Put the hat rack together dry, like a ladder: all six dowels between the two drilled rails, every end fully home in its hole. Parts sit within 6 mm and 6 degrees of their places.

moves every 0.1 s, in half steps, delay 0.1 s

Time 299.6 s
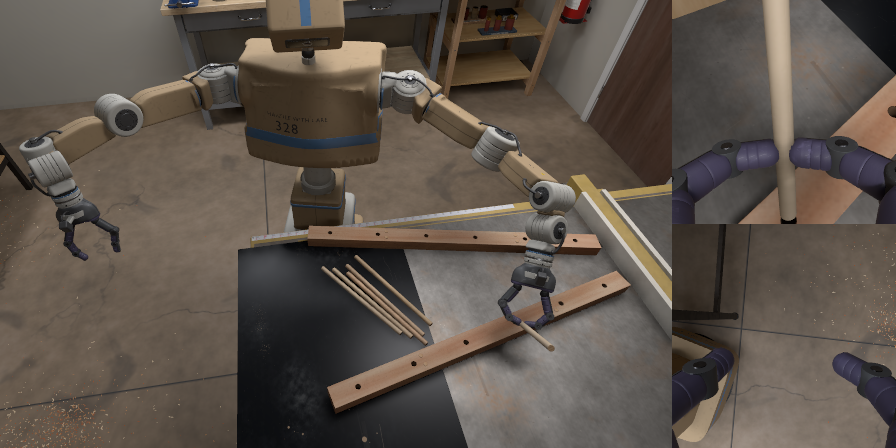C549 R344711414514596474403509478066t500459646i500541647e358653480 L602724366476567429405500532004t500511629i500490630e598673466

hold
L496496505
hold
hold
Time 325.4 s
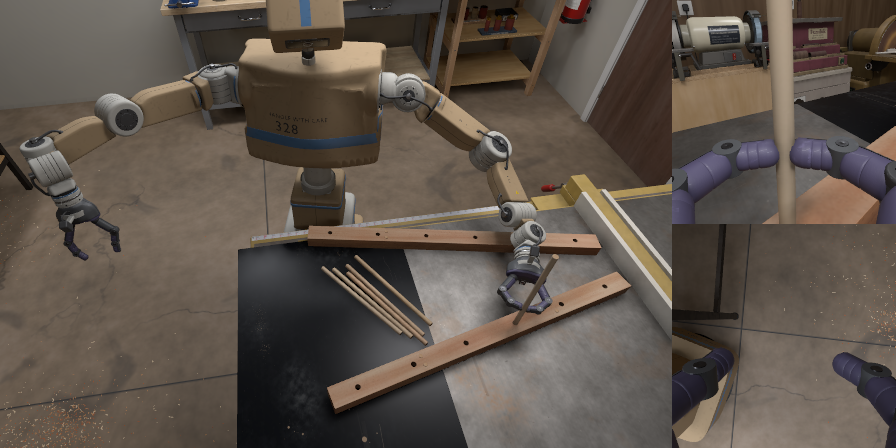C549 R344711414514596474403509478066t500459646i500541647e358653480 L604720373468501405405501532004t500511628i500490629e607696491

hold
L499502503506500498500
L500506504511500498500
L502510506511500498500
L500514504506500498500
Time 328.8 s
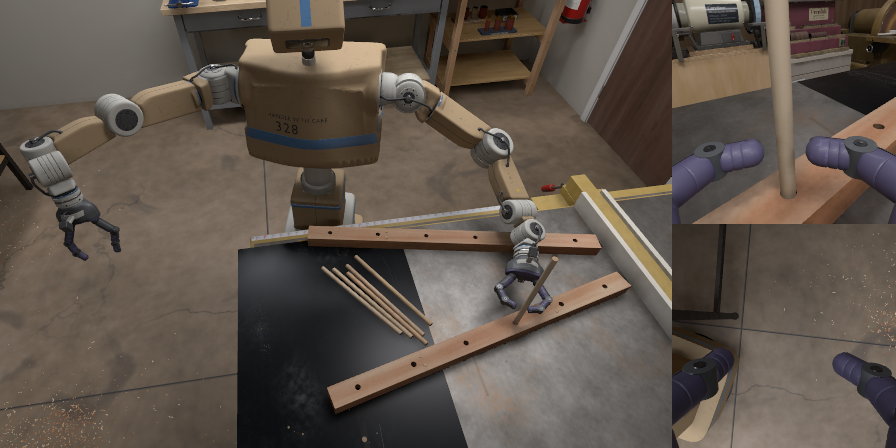C549 R345711414514596474403509478066t500459646i500541647e358653480 L606726377468508405405501532024t500521630i500480630e609695495

L506482527
L502486518
L501488509
hold
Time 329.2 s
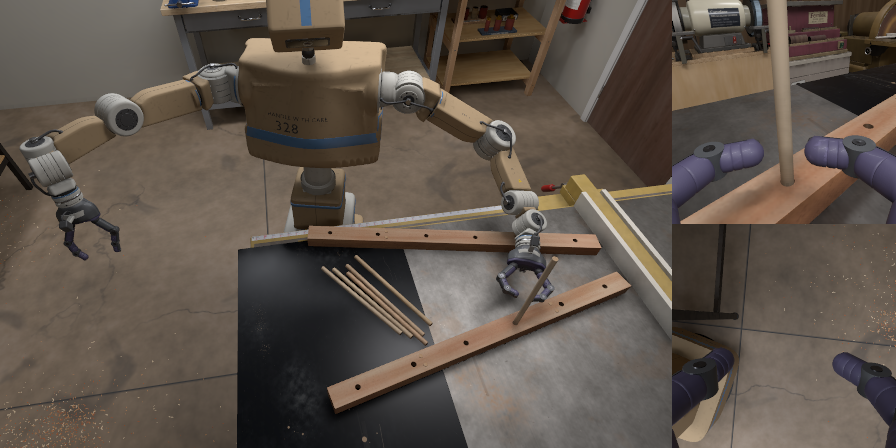C549 R345711414514596474403509478066t500459646i500541647e358653480 L608722383469507405405501532024t500520630i500480630e611693501

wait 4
L498498504
hold
hold
hold
L494496509506504501500
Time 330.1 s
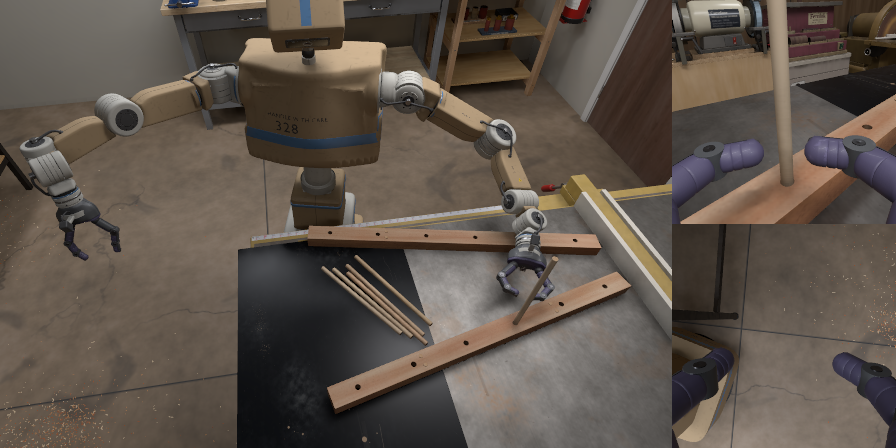C549 R345711414514596474403509478066t500459646i500541647e358653480 L608722384468507405405501532024t500520630i500480630e611693501

L487496513511508502500e507488503
L477494520519518504500e508480502
L467494523525526505500e510472494
L454496525531532504500e509462477
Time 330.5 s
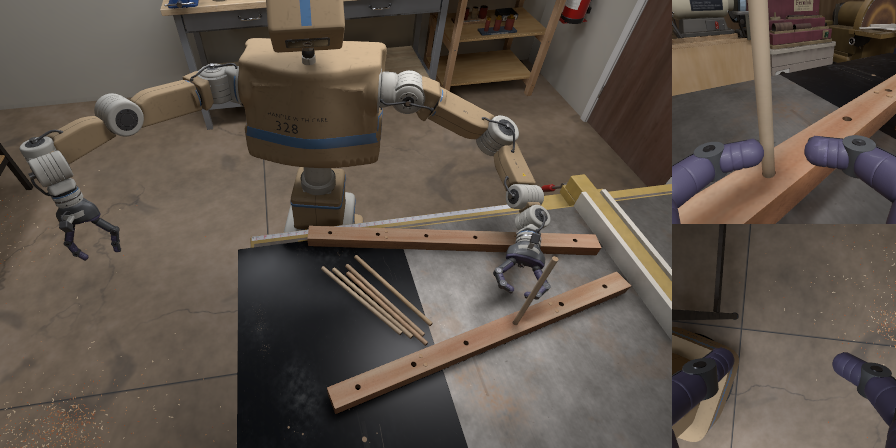C549 R345710414514596474403509478066t500459646i500541647e358653480 L604722386460516410408495540024t500520630i500480630e613691502

L447498522532536498500
L447498517528538492500
L445502511525536487500
L443502503519536481500
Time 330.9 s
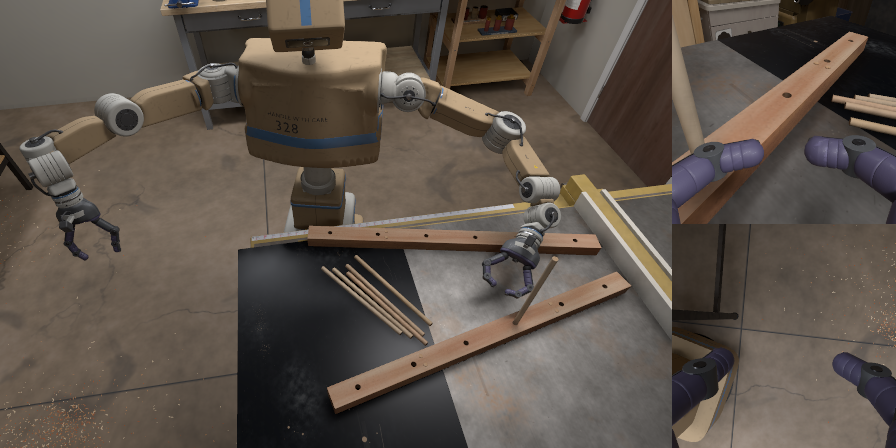C549 R345711414514596474403509478066t500459646i500541647e358653480 L593724390440534427421487559024t500520630i500480630e614683496

L438504497514536474500
L434504493513536468500
L430506490510538463500
L428506487507542460500
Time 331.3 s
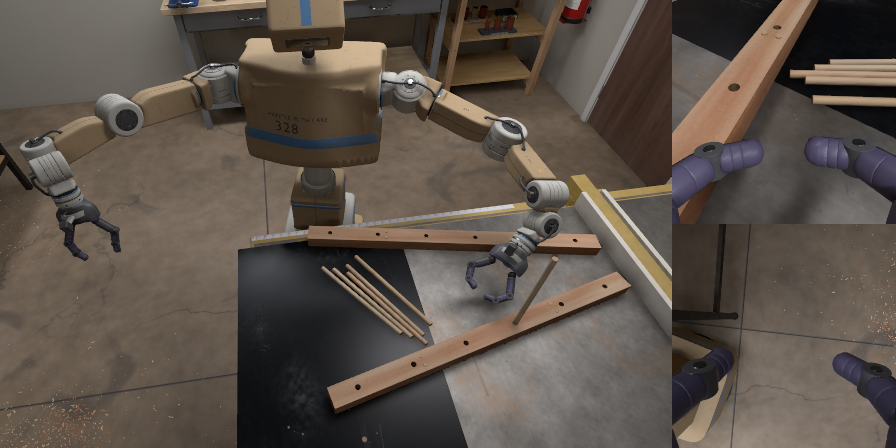C549 R345711413514596474403509478066t500459646i500541647e358653480 L581726389433553448436493576024t500520630i500480630e608677480

L426506485505544456500
L432504487502544456500
L434506490500544455500
L439506494498544456500
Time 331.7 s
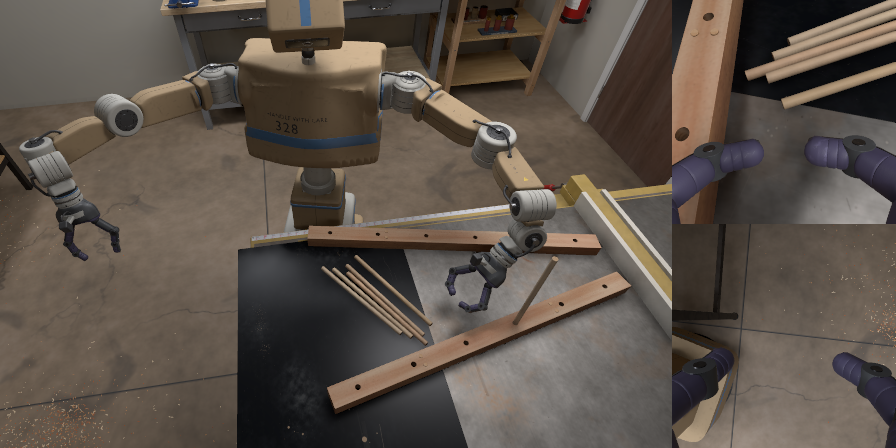C549 R344711413514596474403509478066t500459646i500541647e358653480 L568729387437571468459505591024t500520630i500480630e594667462

L445508500496546457500
L450508504495546458500
L452508507494548461500
L458510513495546463500
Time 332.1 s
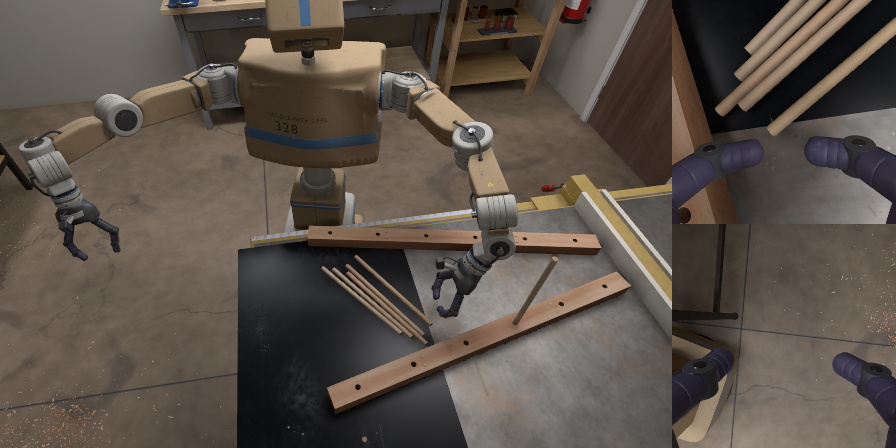C549 R344711413514596474403509478066t500459646i500541647e358653480 L556732385457589485499516599024t500520630i500480630e578659451

L462508515493548464500
L465508520493550464500
L470508524495548466500
L470506527495550466500
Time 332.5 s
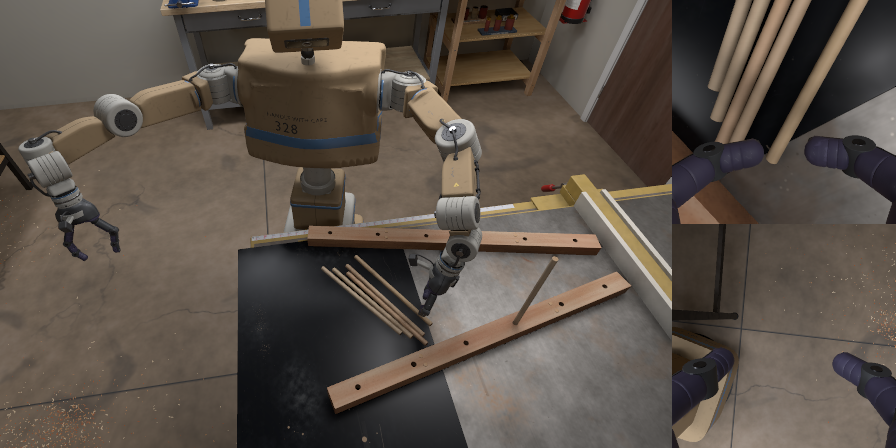C549 R344711414514596474403509478066t500459646i500541647e358653480 L549734388477597493538515591024t500520630i500480630e568655448

L472506527495548466500
L478506526497544469500
L485504524500536474500
L489502519500526481500
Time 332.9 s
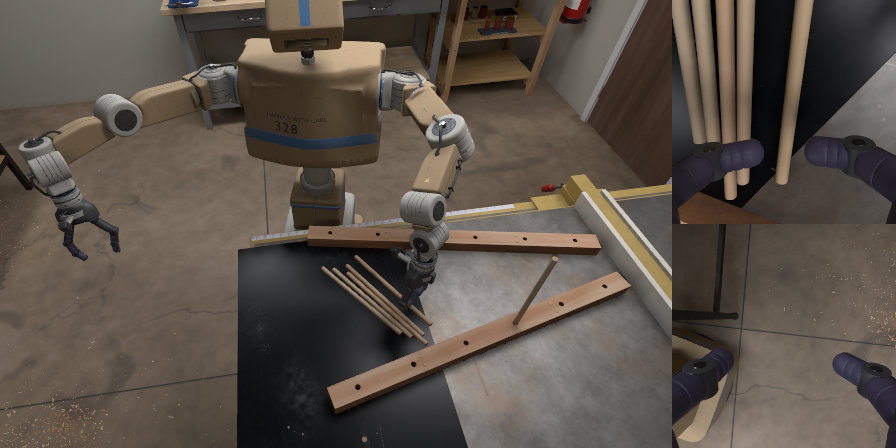C549 R344711414514596474403509478066t500459646i500541647e358653480 L544736392499600494568505573024t500520630i500480630e562651447

L494500513500516488500e480490499
L499500510498508494500
hold
hold
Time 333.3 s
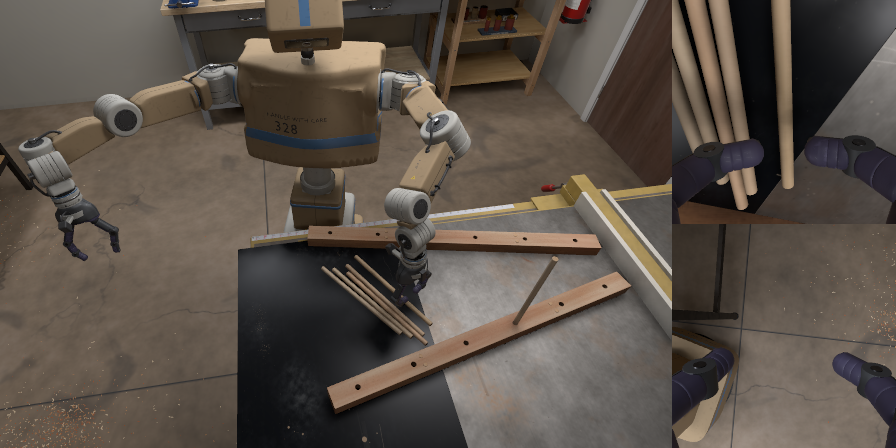C549 R344711414514596474403509478066t500459646i500541647e358653480 L543736394506600493576500565024t500520630i500480630e559648447

L502498503501500502500
hold
hold
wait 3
L505498504
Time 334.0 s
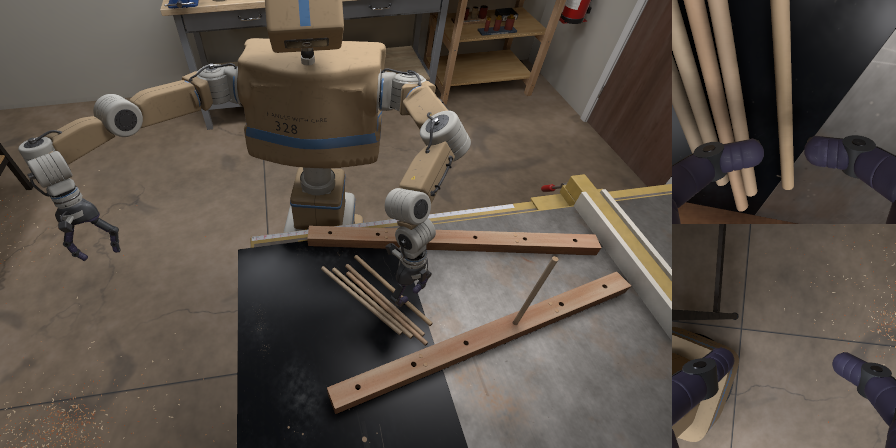C549 R344711414514596474403509478066t500459646i500541647e358653480 L543736394506600494576500565024t500520630i500480630e559649447

hold
hold
hold
L503508505
L504520507
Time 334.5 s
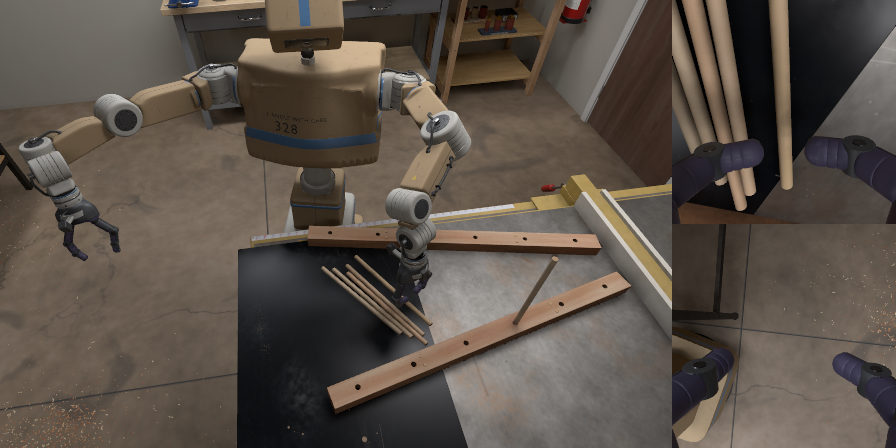C549 R344711414514596474403509478066t500459646i500541647e358653480 L543736394506600494576500565024t500520630i500480630e559649447

L507532507500498500500
L509538506
L506536506
L503524505498498501500
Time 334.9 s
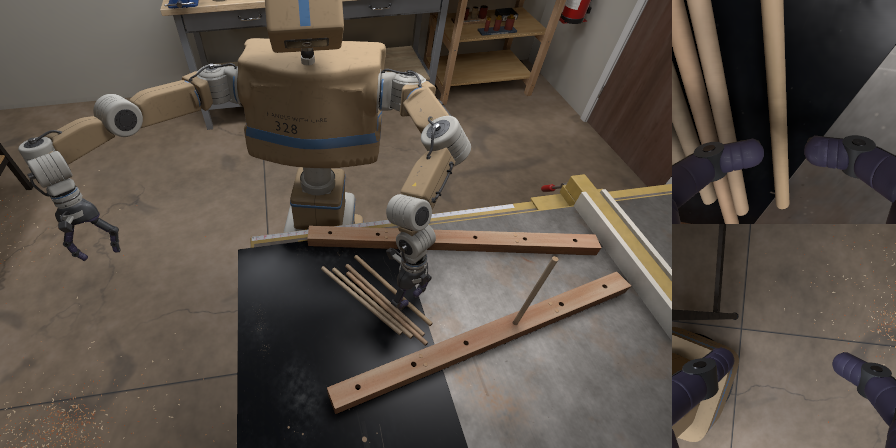C549 R344711414514596474403509478066t500459646i500541647e358653480 L544741395506600494576500566024t500520630i500480630e560652446

L505514508
L512506511
L518502517i500500501
L523500521
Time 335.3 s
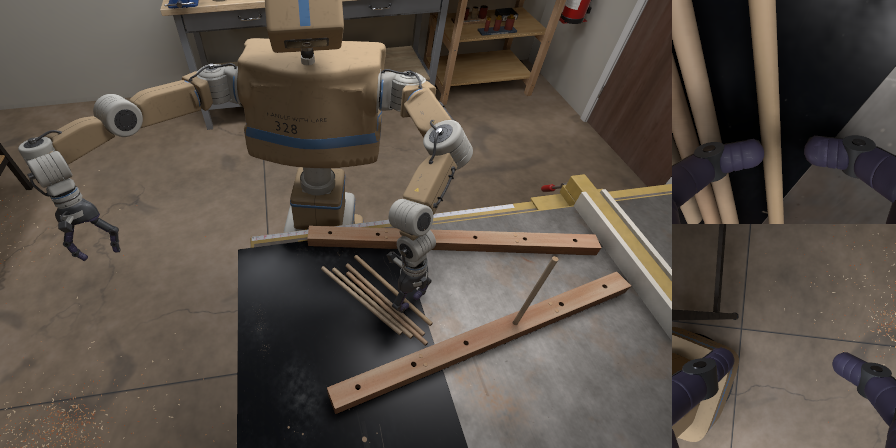C549 R344711414514596474403509478066t500459646i500541647e358653480 L544746395506600493575500566024t500520630i500480630e562654446

L525498524
L528498525
L524498523
L516498518
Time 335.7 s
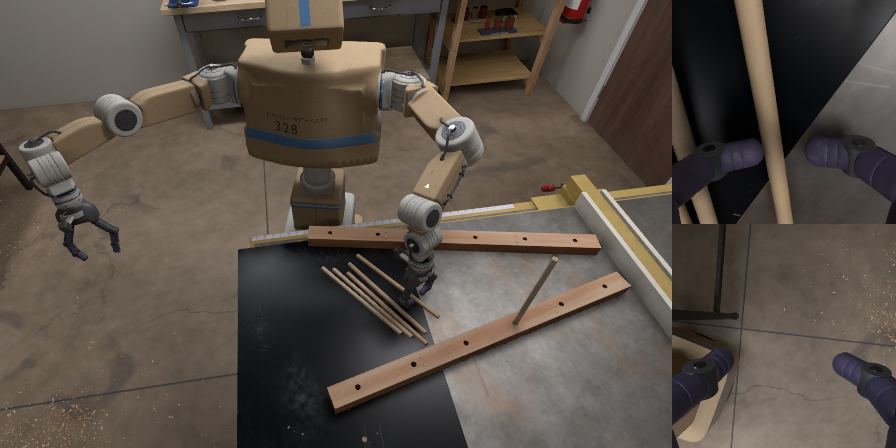C549 R344711414514596474403509478066t500459646i500541647e358653480 L550747400506600493575500566024t500520630i500480631e569654448

L509498511
hold
hold
hold
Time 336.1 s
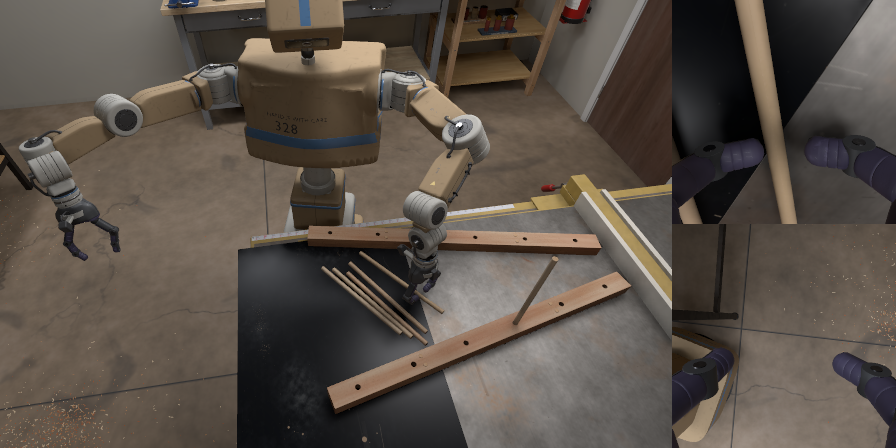C549 R344711414514596474403509478066t500459646i500541647e358653480 L552747402506600493575500566024t500520630i500480631e572653449

L498498501500496500500
L497498499500492500500t500495501i500505500
L496500500500490500500
L496500500500488500500t500496500i500505500
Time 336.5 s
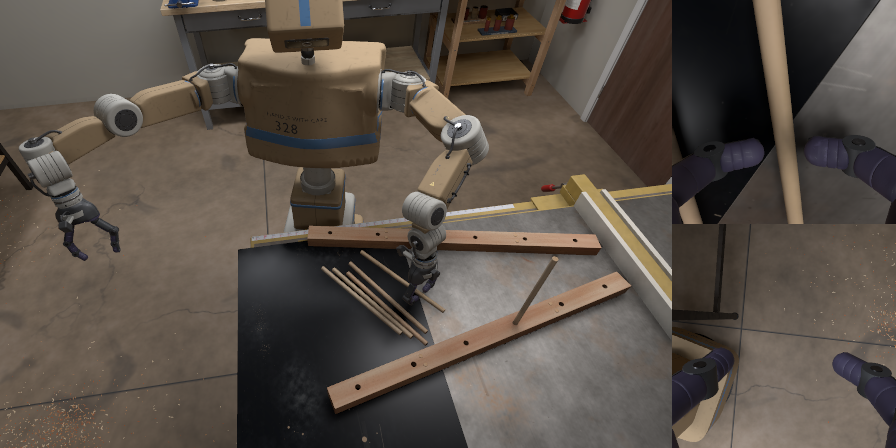C549 R344711414514596474403509478066t500459646i500541647e358653480 L551747401506600493574500568024t500520630i500480631e571654449

L497500499t500497500i500505500
Lt500497500i500505500
Lt500497500i500505500
Lt500497500i500505500
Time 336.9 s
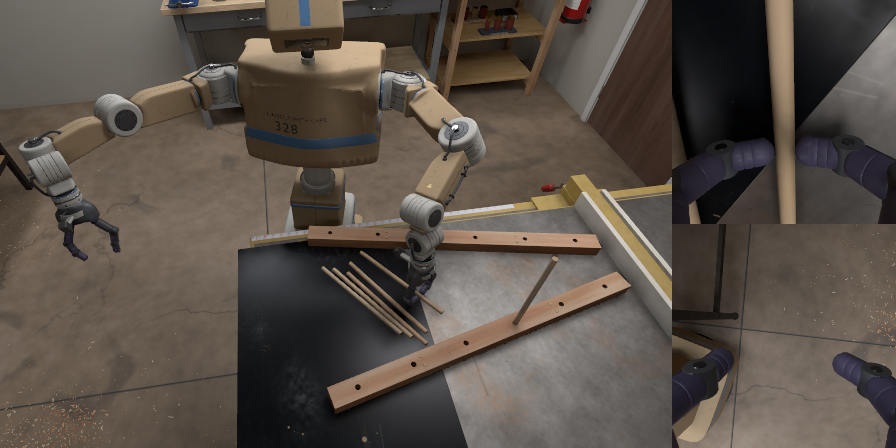C549 R344711414514596474403509478066t500459646i500541647e358653480 L550747401506600494569500572011t500514630i500487631e570654449

Lt500498497i500506496
L502498503t500490493i500517489
L502496503t500484487i500525479
Lt500483487i500526479
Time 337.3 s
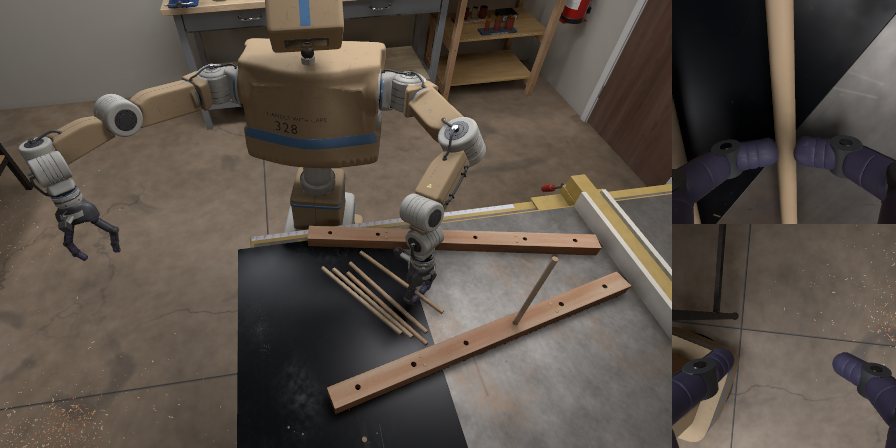C549 R344711414514596474403509478066t500459646i500541647e358653480 L550747401506600494569500572008t500513630i500489631e570654449

Lt500482488i500526480
L502496503
hold
Li500527479
hold
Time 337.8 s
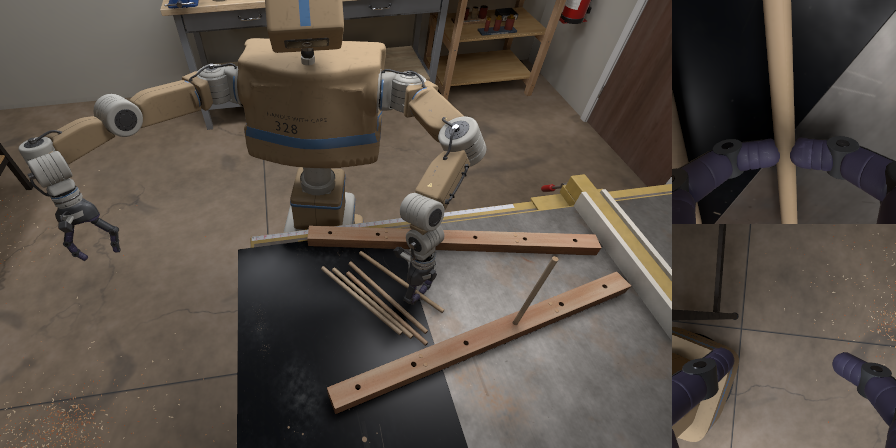C549 R344711414514596474403509478066t500459646i500541647e358653480 L551747401506600494569500572004t500511628i500490630e570654449

hold
L502492503500498500500
L501486502
L501472502
L500460500499498503500
L501446490498494508500
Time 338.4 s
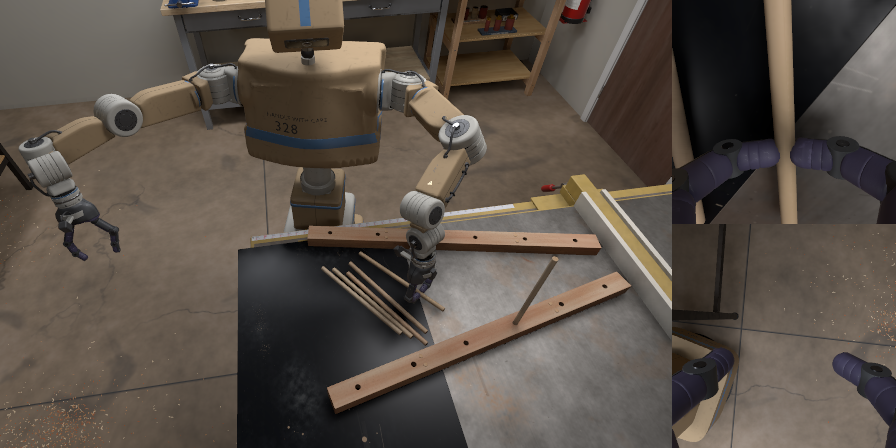C549 R344711414514596474403509478066t500459646i500541647e358653480 L551745401506600494569500573004t500511628i500491630e570653449

L502438477495488515500
L505436459495480525500
L506442446494472535500
L507450436492466543500
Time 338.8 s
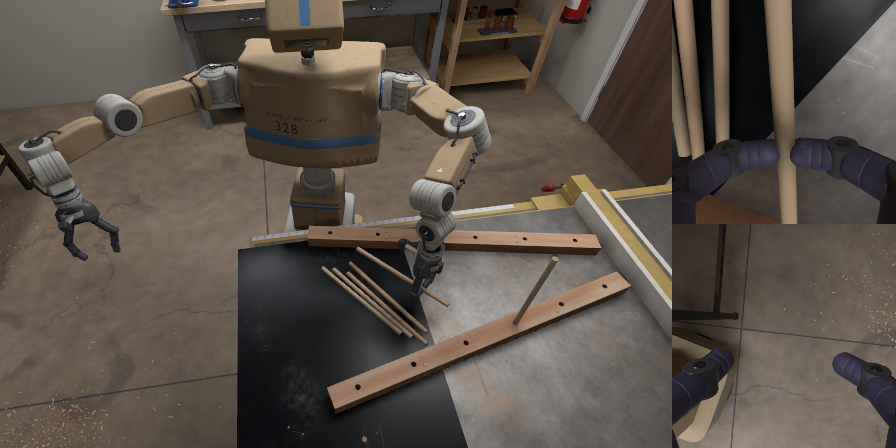C549 R344711414514596474403509478066t500459646i500541647e358653480 L550734397499600492564507576004t500511628i500491630e572648450

L511460436492462543500
L513468439494460542500e492518491
L515474445494458542500e496524493
L518478450493456540500
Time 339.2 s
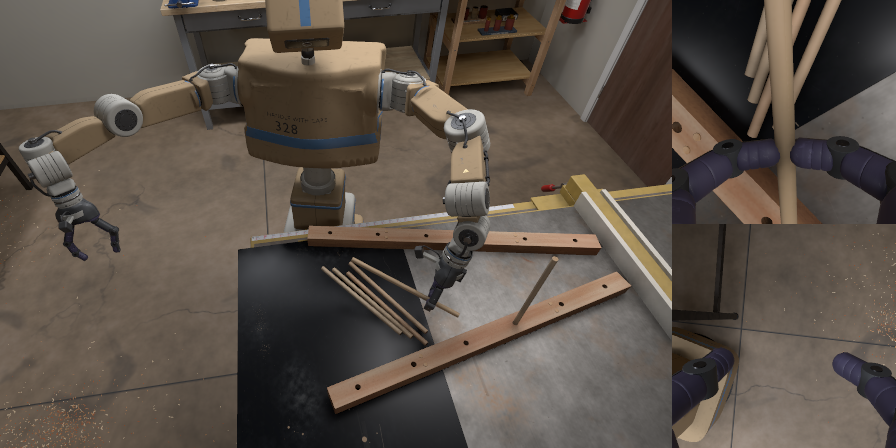C549 R344711414514596474403509478066t500459646i500541647e358653480 L551725383473595484538526589004t500511628i500491630e572650450

L522484453493454540500
L524490456494454539500
L520492461494454539500
L521494465495454537500
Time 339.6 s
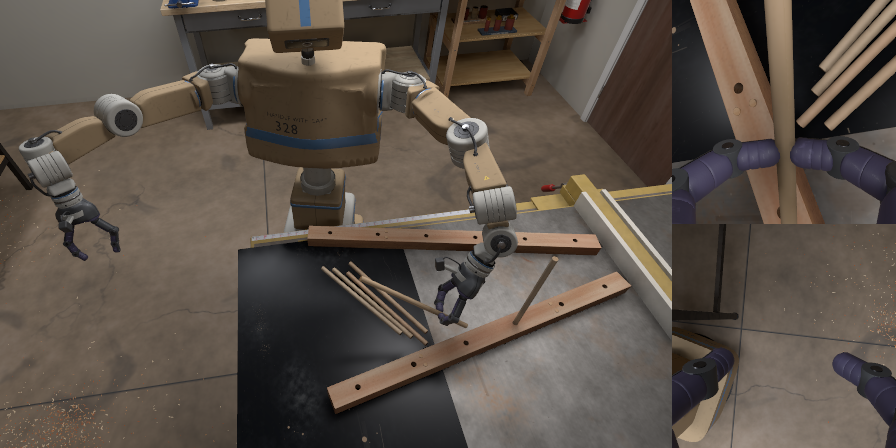C549 R344711414514596474403509478066t500459646i500541647e358653480 L555720370453581466494535593004t500511628i500491630e574657450

L521496470495452537500
L520498473497450535500
L522496474497450535500
L518494479496450534500
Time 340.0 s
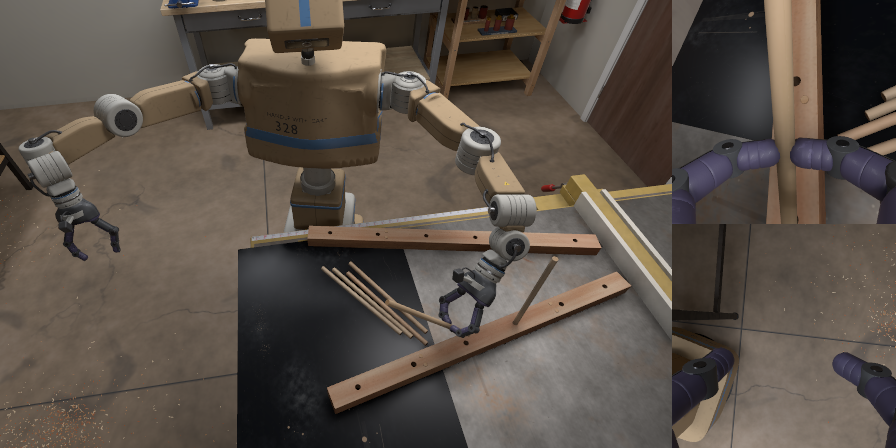C549 R344711414514596474403509478066t500459646i500541647e358653480 L559720361449567447453530583004t500511628i500491630e583665454

L515492483497450533500
L513488487499448532500
L508488490501448531500
L506488494500454526500e517528522
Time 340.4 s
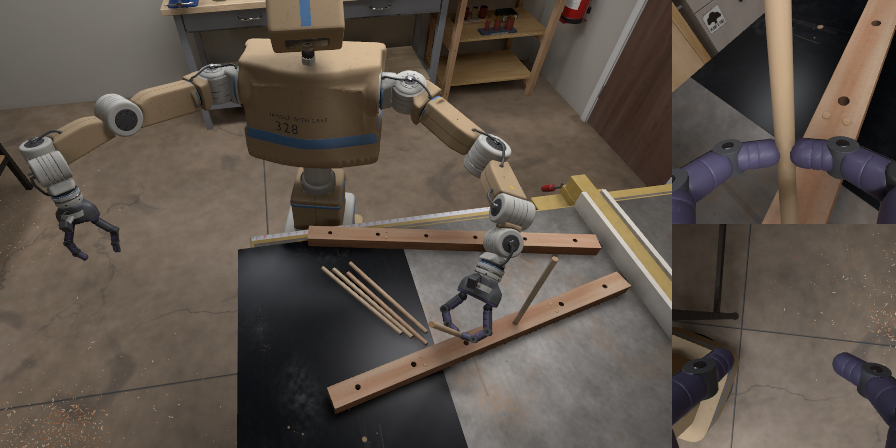C549 R344711414514596474403509478066t500459646i500541647e358653480 L563719356457556429421516560004t500511628i500491630e593677462

L502488496500462522500e506522513
L500490500500472514500e499520506
L499492503501482509500e494518502
L499496503500492504500
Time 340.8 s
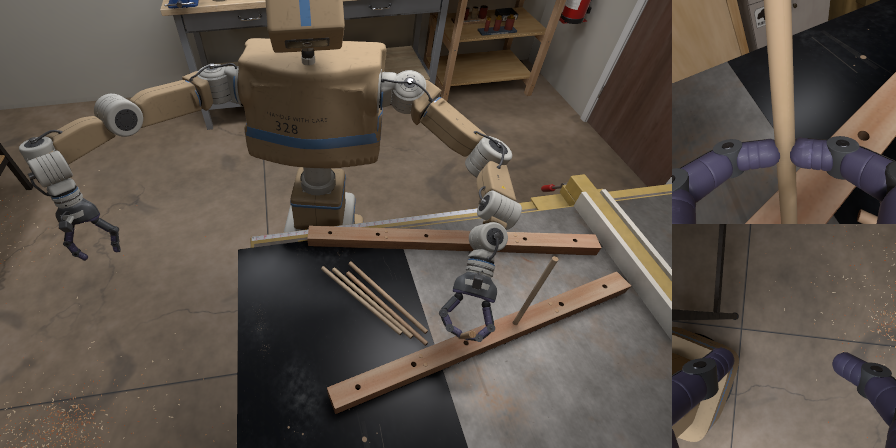C549 R344711414514596474403509478066t500459646i500541647e358653480 L564717355471551419406502535004t500511628i500491630e596682467

hold
hold
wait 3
L499496503
L498496501
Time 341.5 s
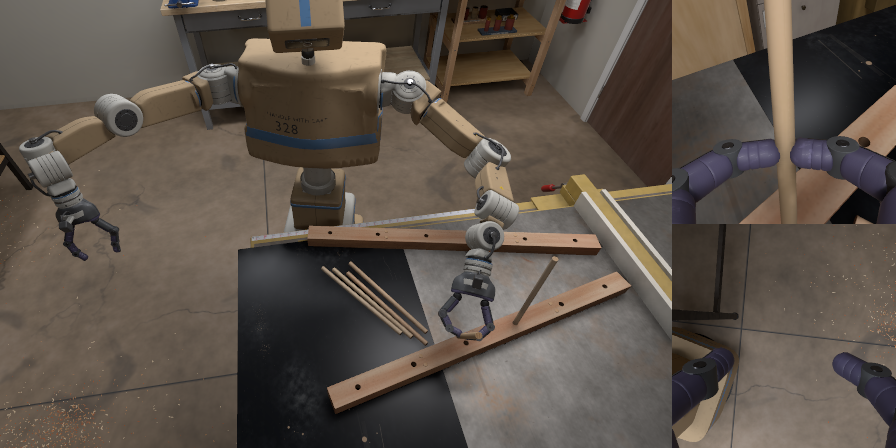C549 R344711414514596474403509478066t500459646i500541647e358653480 L564717355473550418405500531004t500511628i500491630e596683467

hold
hold
hold
L508500502502500499500t500483490i500527478
L515506497503500498500
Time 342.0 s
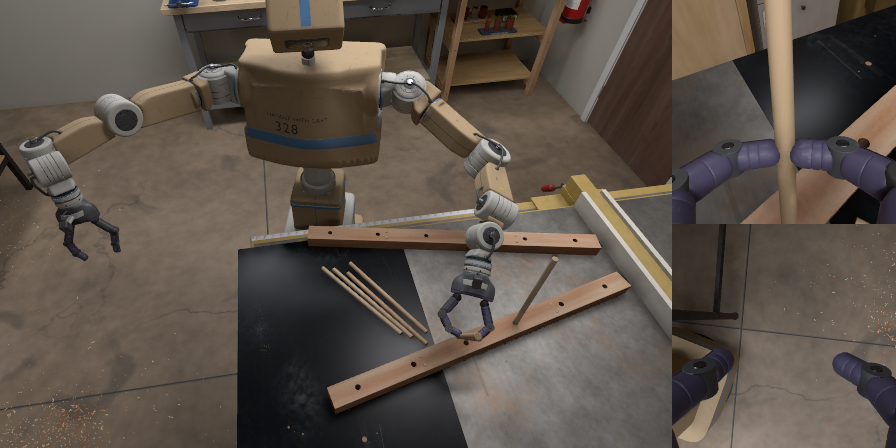C549 R344711414514596474403509478066t500459646i500541647e358653480 L564716354473550418405500531004t500511628i500491630e596683467

L520510494506500498500e480502484
L522512493506500498500
L517514496
L512512500503500498500
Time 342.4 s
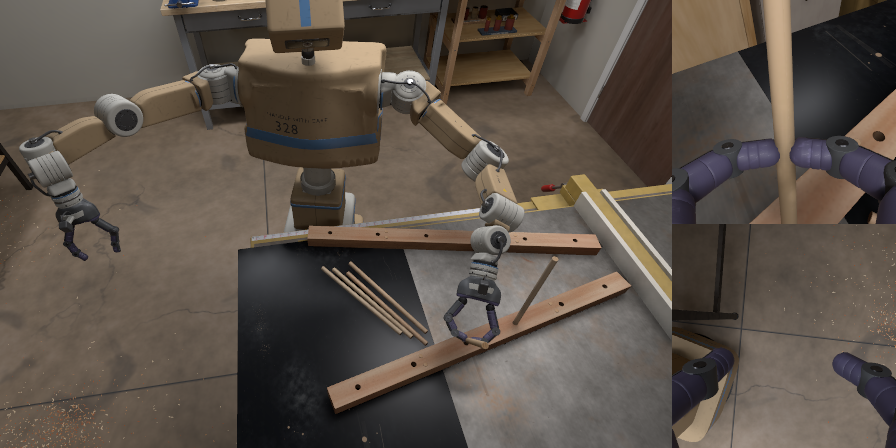C549 R344711414514596474403509478066t500459646i500541647e358653480 L568719353473554420405500532004t500511629i500490630e593683465

L504512502
L498510501
L497508499
L499508498
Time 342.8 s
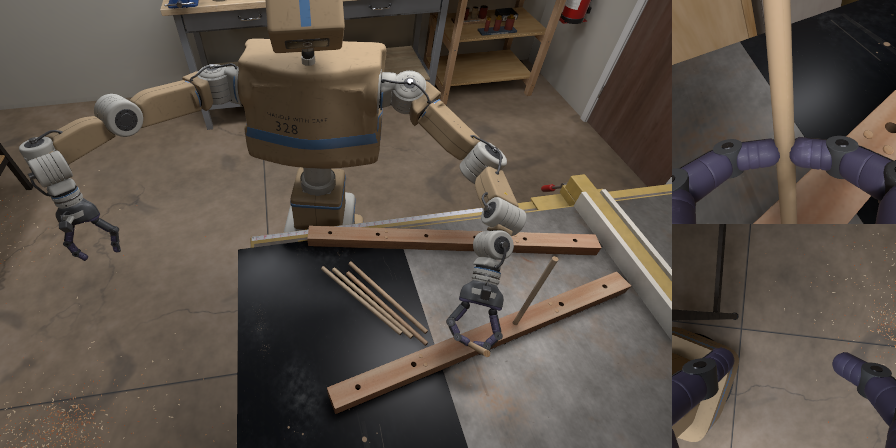C549 R344711414514596474403509478066t500459646i500541647e358653480 L569722352474555421405500532004t500511629i500490630e592683464

L500506500
L500504504
L500502504
hold
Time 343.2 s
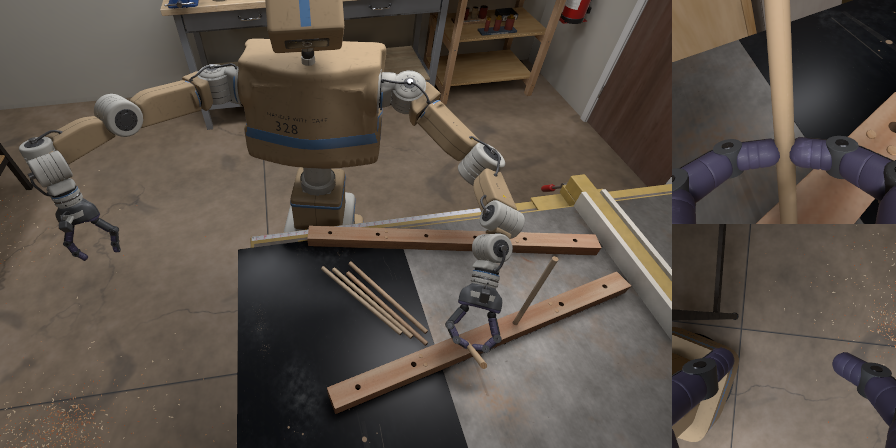C549 R344711414514596474403509478066t500459646i500541647e358653480 L569724351474555421405501532004t500511629i500490630e591684463

hold
hold
L500498504494500502500
L502496506488500503500
L504492509483500506500
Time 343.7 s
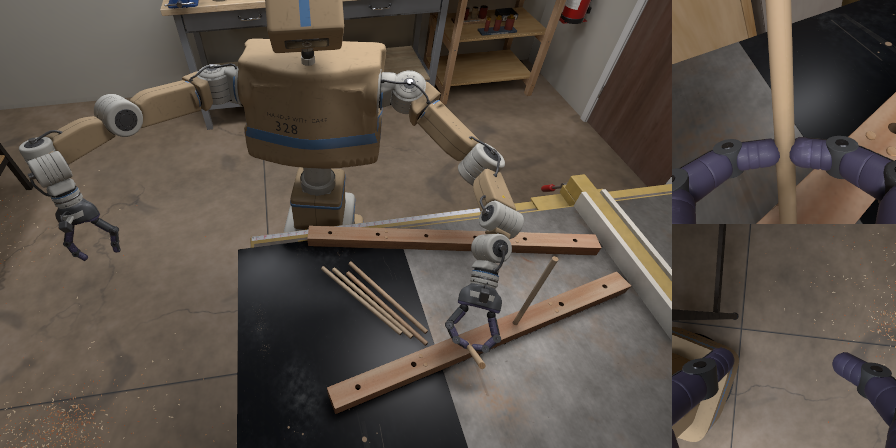C549 R344711414514596474403509478066t500459646i500541647e358653480 L569724351474553419405501532004t500511629i500490630e591685463

L505490511477500508500
L505488516469500511500
L507488522463500512500
L506490525461500513500
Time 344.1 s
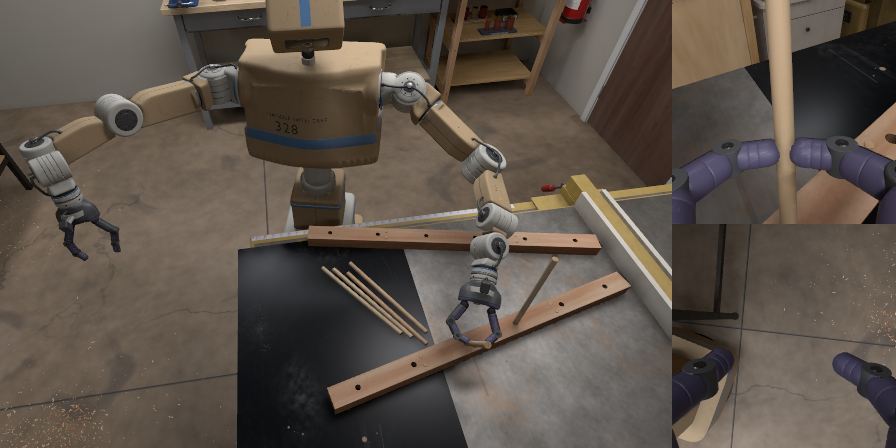C549 R344711414514596474403509478066t500459646i500541647e358653480 L570722353471536411405501531004t500511629i500490630e596691471

L508492523463500512500
L507496522467500512500
L506498520470500509500
L504498517477500508500
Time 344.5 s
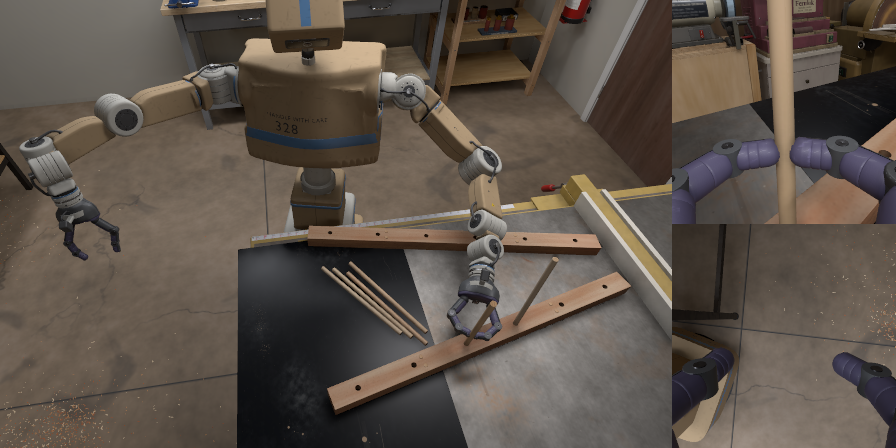C549 R344711414514596474403509478066t500459646i500541647e358653480 L571720357469511406405500531004t500511629i500490630e597700479

L504500514482500505500
L503502512488500503500
hold
L500502504
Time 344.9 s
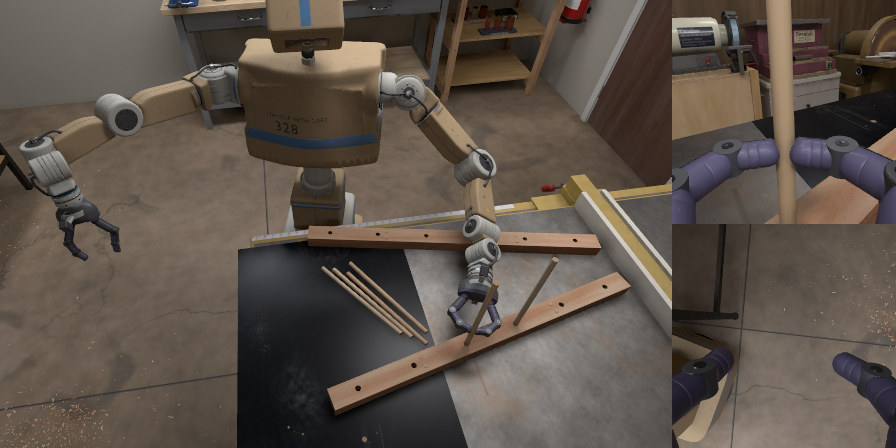C549 R344711414514596474403509478066t500459646i500541647e358653480 L572720360469500405405501531004t500511629i500490630e596705482

L499502503498500501500
hold
Lt500484489i500528476
hold
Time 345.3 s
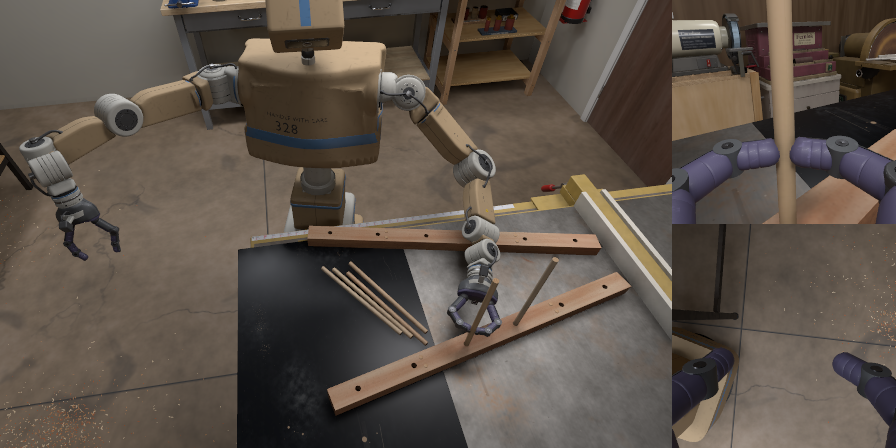C549 R344711414514596474403509478066t500459646i500541647e358653480 L572720360469499405405501531004t500511629i500490630e595705482

L502502503506500498500
L502506503509500496500
L503510505511500495500
L503516505509500496500
L500520504
